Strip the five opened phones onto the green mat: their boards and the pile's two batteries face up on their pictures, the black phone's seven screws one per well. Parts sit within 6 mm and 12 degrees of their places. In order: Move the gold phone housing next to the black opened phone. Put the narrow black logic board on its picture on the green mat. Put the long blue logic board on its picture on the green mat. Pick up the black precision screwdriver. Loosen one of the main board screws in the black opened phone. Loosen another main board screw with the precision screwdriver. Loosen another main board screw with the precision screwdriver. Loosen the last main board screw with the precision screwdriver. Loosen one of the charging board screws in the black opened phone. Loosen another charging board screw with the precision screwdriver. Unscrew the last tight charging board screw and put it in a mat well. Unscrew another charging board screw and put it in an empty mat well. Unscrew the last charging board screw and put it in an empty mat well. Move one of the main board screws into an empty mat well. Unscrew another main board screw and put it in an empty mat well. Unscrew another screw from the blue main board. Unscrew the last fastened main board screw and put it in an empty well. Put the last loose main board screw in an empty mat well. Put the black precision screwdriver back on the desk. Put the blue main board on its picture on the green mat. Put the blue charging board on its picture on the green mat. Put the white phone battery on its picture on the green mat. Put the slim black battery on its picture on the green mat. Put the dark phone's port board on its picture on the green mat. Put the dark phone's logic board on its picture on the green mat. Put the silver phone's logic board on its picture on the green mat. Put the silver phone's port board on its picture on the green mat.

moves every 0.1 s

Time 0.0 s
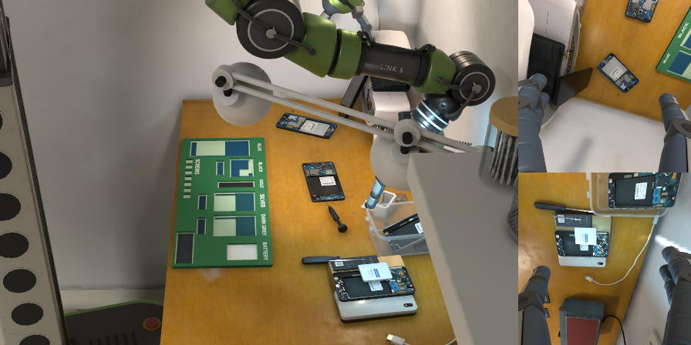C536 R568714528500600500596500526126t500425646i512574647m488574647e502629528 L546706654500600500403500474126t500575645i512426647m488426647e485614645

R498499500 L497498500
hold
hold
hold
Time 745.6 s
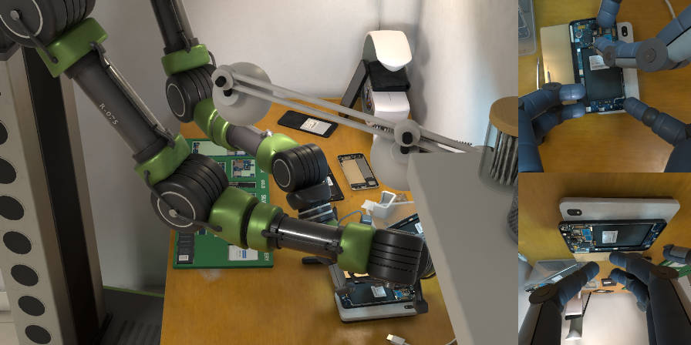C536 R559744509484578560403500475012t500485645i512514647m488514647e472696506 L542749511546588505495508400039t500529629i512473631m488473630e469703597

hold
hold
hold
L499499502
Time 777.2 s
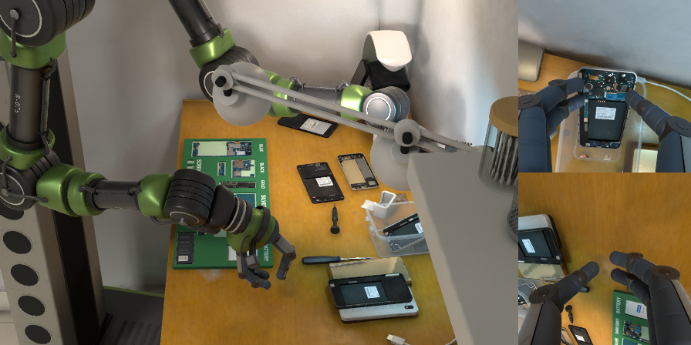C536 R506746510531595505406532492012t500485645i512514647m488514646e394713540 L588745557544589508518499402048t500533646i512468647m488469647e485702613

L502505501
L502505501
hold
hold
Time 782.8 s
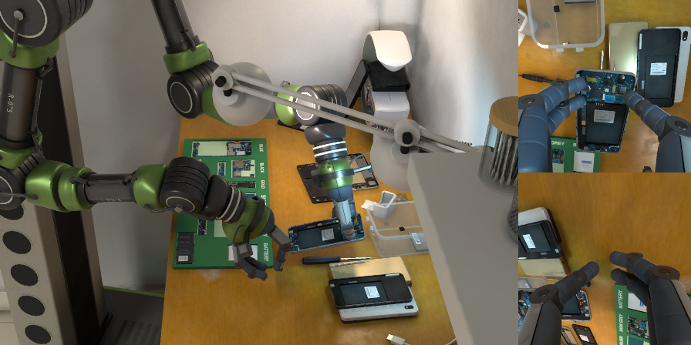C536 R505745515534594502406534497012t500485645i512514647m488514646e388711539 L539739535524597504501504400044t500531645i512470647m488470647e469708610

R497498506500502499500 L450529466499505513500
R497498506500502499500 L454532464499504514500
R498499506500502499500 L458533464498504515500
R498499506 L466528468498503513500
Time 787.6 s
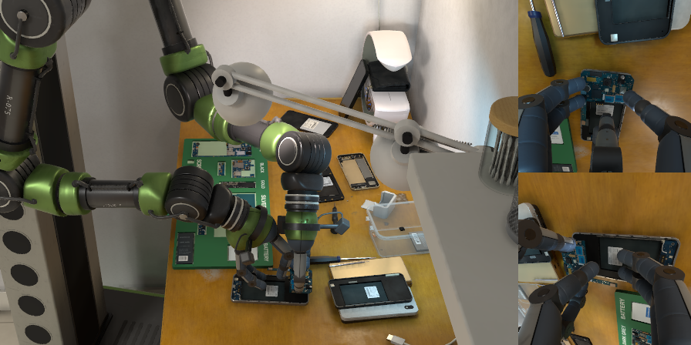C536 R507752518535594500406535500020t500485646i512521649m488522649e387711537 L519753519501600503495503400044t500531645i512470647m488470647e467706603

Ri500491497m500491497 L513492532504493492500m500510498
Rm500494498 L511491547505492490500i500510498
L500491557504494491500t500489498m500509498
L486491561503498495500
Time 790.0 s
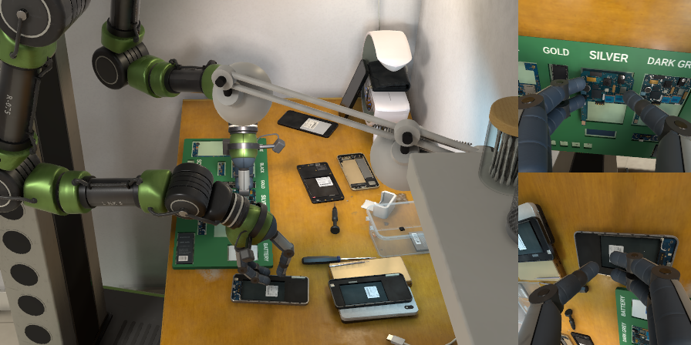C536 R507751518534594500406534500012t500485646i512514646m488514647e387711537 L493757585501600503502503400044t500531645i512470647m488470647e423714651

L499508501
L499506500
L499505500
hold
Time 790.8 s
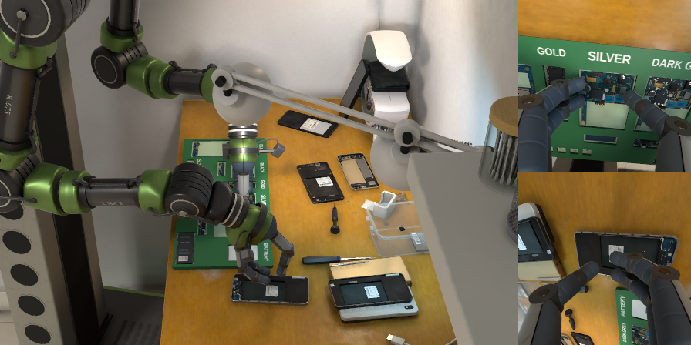C536 R507751518534594500406534500012t500485646i512514646m488514647e387711537 L493759585501600502502502400044t500531645i512470647m488470647e422714651

Lt500499499i500502499m500502499
Lt500502500i500498500m500498500
L500499500t500503500
L500496500t500503501i500497500
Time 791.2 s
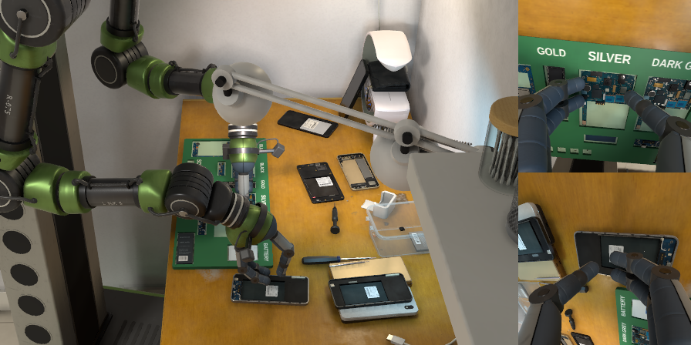C536 R507751518534594500406534500012t500485646i512514646m488514647e387711537 L493759585501600503502503400047t500532645i512469647m488469646e422714651

L500492500
L499483500i500499500
L499476500
L499479500
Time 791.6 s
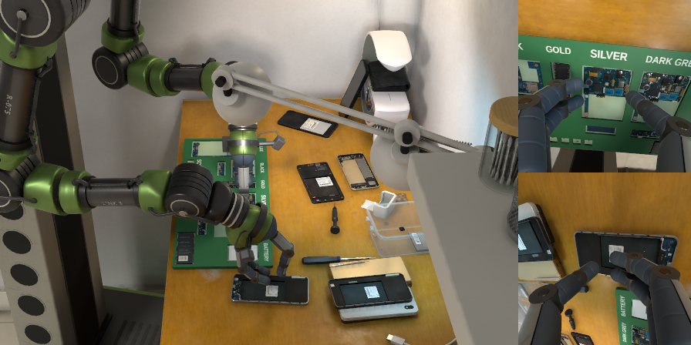C536 R507751518534594500406534500012t500485646i512514646m488514647e387711537 L493754585501600502502502400050t500534646i512467647m488468647e423714651

hold
hold
hold
hold
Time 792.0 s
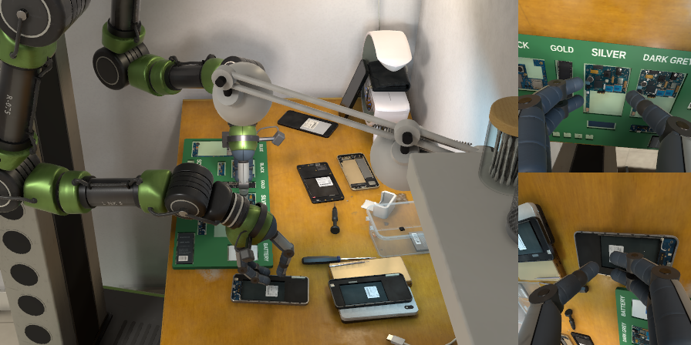C536 R507751518534594500406534500012t500485646i512514646m488514647e387711537 L493752585501600502502502400050t500534646i512467647m488468647e423714650

Lt500502501i500498501m500497501
Lt500512503i500488503m500488503
Lt500526503i500476503m500476503
Lt500534499i500466499m500465499
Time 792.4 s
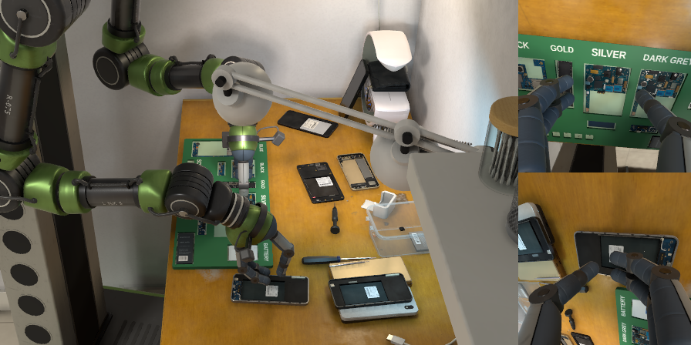C536 R507751518534594500406534500012t500485646i512514646m488514647e387711537 L493752585501600502502502400086t500553649i512450650m488450650e423714650

Lt500526497i500473497
Lt500516497i500482497m500482497
Li500492498m500492498
Lt500503499
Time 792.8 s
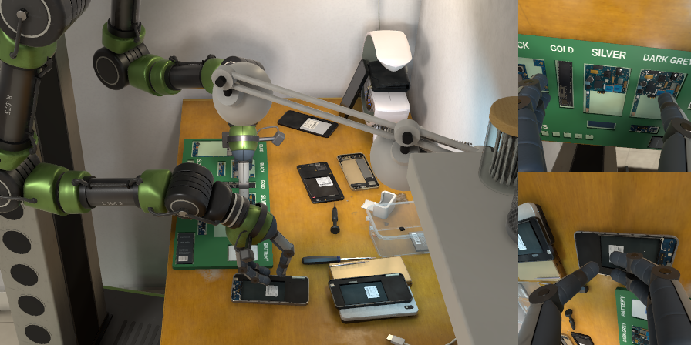C536 R507751518534594500406534500012t500485646i512514646m488514647e387711537 L493752585501600502502502400126t500574646i512427647m488427647e423714650

hold
R500500500501500500500 L500500497500501499500t500492500i500508500m500508500
R500499499503498501500 L500500491500502498500t500488500i500512500m500512500
R501499498505496503500 L500500482500503496500t500489500i500511500m500511500
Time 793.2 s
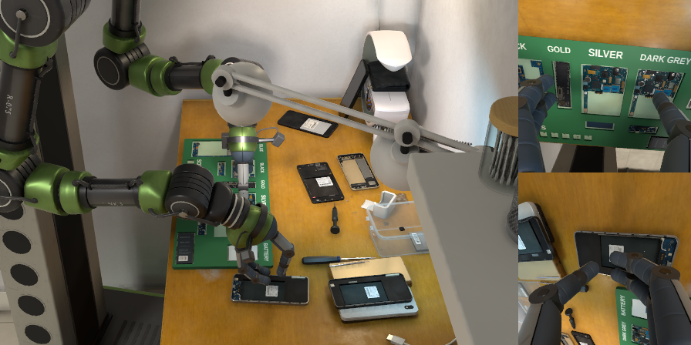C536 R507751518534594502406534499012t500485646i512514646m488514647e387711537 L493752584502600503501503400112t500565646i512436647m488436647e424714650

R501498498507493504500 L499500475500503495500t500490499i500510499m500510499
R502498498508491505500 L499500470501504494500t500490500i500511500m500511500
R502498498509491505500 L499500468501504493500t500489500i500511500m500511500
R501498498509491506500 L499500467500504493500t500489500i500512500m500512500
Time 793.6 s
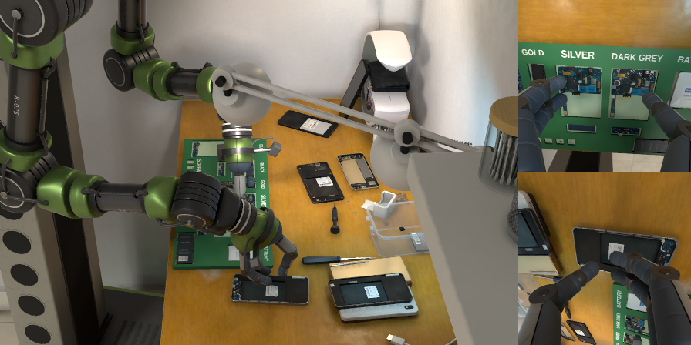C536 R507751517528595514405529493012t500485646i512514646m488514647e394713538 L493752574510599504496504400086t500552646i512449647m488449647e429715650

R501498498509491506500 L499501467500504493500t500489497i500511496m500511496
R501498499508491506500 L499501468500504494500t500489492i500512491m500512491
R501498499508491506500 L499501468500505494500t500487486i500513485m500513485
R502498498508491506500 L499500468500505493500t500488487i500511488m500511488
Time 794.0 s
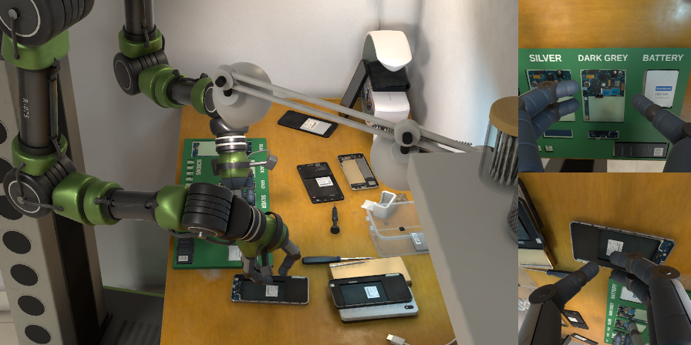C536 R508751517519595526404523486012t500485646i512514646m488514647e402715537 L493753563517598503492505400053t500536635i512467635m488467635e434716646

R502498498508491507500 L499500468500505493500t500492494i500503497m500503497
R502498498508491507500 L499500468500504493500t500498499i500500499m500500499
R501498499508491507500 L499501468500504494500t500499498i500501498m500501498
R501498498508491507500 L499500468499504493500t500498498i500503498m500503498
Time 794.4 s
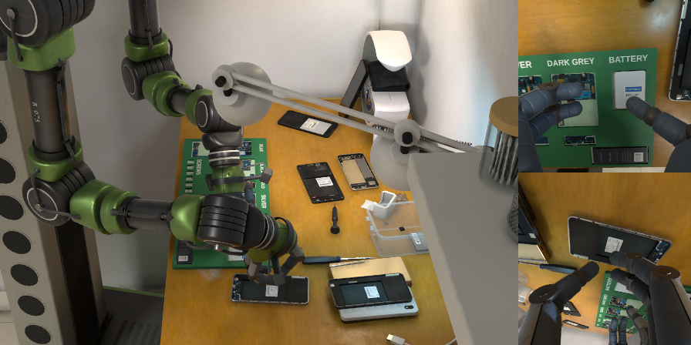C536 R508750517508593536404517477012t500485646i512514646m488514647e411716534 L493753551525597503487506401045t500531631i512470631m488470631e439716641

R502498498508491507500 L499500468499505493500
R502498499507491507500 L499500468499505493500t500498499i500501499m500501499
R502498499507491507500 L499501468499505494500t500495498i500503499m500503499
R502498499507491508500 L499501468499504493500t500499500i500501500m500501500
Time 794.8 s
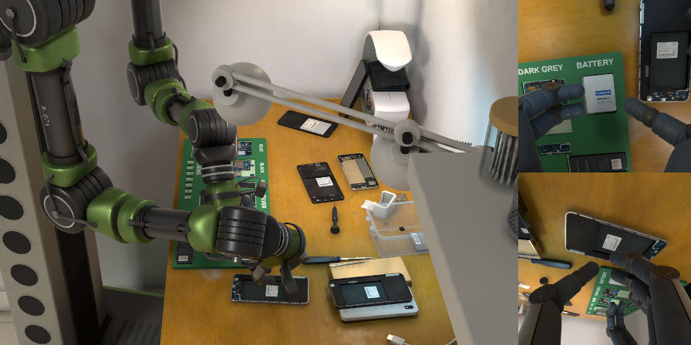C536 R509750516496590544406512468012t500485646i512514646m488514647e419717529 L493753540533595501482507402039t500527629i512472630m488472630e442717635

R502498499507491508500 L499501468499504493500t500498499i500502499m500502499
R502498499507491508500 L499500469499504493500t500501501i500501500m500501500
R502498499506491508500 L499500469499505494500
R502498499506491508500 L499500469499505494500i500500501m500500501
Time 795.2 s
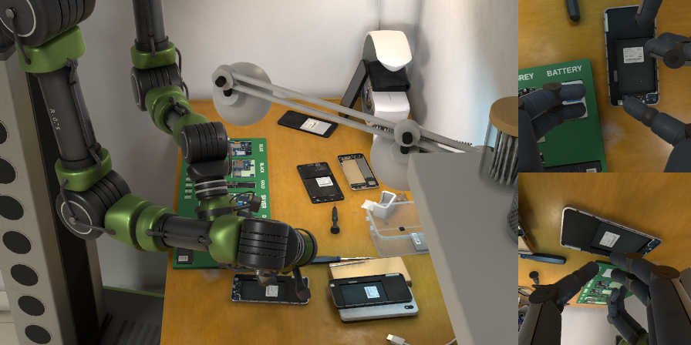C536 R509749516483585550409505459012t500485646i512514646m488514647e428716524 L493754529540592498478508403038t500528630i512473630m488473630e445716628

R502498500506491508500 L499501469499505493500
R501498500506492507500 L499500471499504494500
R501498500504494506500 L499500477499503495500
R501498500503496504500 L499499485499502497500
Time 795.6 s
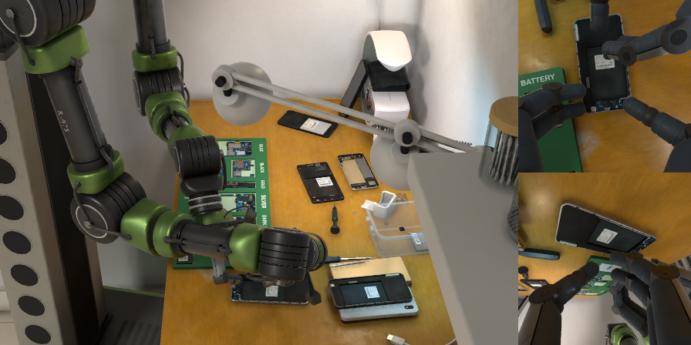C536 R510749515471579553413501451012t500485646i512514646m488514647e435715520 L493754520546589496474509404039t500528630i512473631m488473631e446715621

R500499501
hold
hold
hold
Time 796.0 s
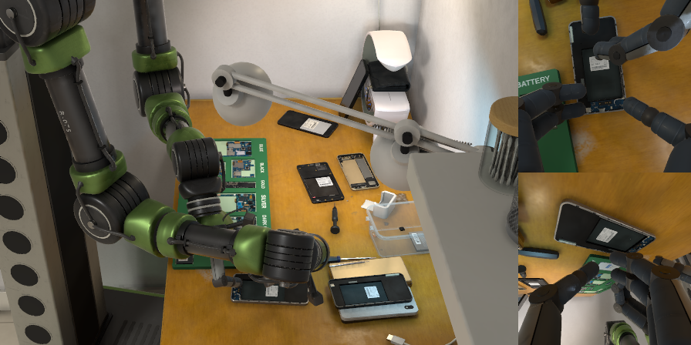C536 R510749515470579554413500450012t500485646i512514646m488514647e437714519 L493754518547588495473509404039t500528630i512473631m488473631e447715620

hold
hold
hold
L499500502
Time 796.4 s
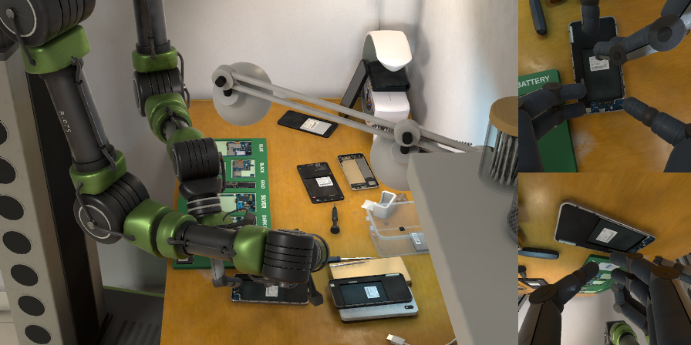C536 R510749515470579554413500450012t500485646i512514646m488514647e437714519 L493754518547588495473509404039t500528630i512473631m488473631e447715620

hold
hold
hold
R497504504 L499507501
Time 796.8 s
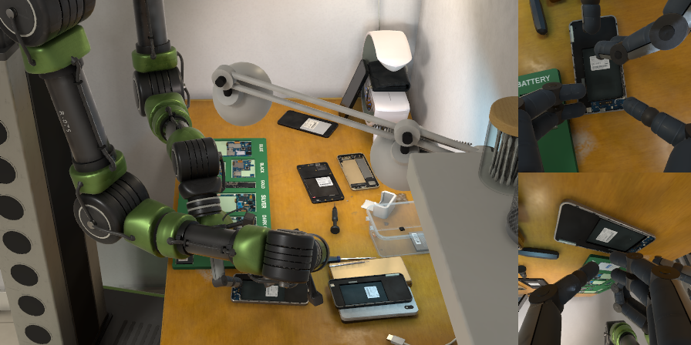C536 R510749515470579554413500450012t500485646i512514646m488514647e437714519 L493754519547588495473509404039t500528630i512473631m488473631e447715620

R495509507 L499514501
R494513510 L499519501
R494514511 L499518501
R494513510 L499515501
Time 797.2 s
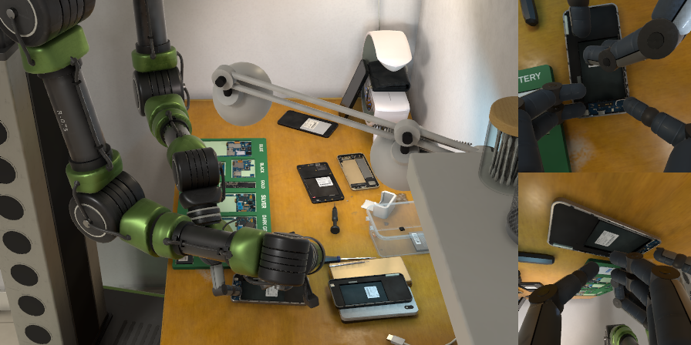C536 R508753518470579554413500450012t500485646i512514646m488514647e434715521 L493760519547588495473509404039t500528630i512473631m488473631e446715621

R494513509 L499511501
R496512506 L499508501
R498510503 L499506500
hold
